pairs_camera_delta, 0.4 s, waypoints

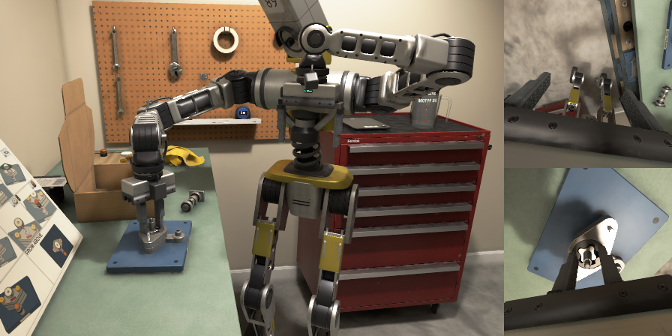R -233 133 919, -2 95 31, 67 -22 71, 32. L 123 -64 866, -1 95 31, -93 -13 35, 110. Base. Camera 472, 1 -95 -31

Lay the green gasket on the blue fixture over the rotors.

R: position x=-6 y=-59 z=+2 rotation rx=+0.2 ry=+1.1 rz=-0.1 grip=+8 | base forward=+0 left=+0 turn_left=+0.0
